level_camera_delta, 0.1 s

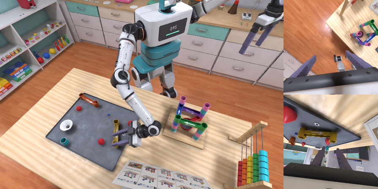R -169 805 315, -86 50 -2, 3 0 -100, 47. L 568 460 675, 0 100 0, -86 0 -50, 128. Base. Camera 899, -1 78 62, 100 2 0

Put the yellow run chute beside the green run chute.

R498497508500513490500 L500500500 B500500500
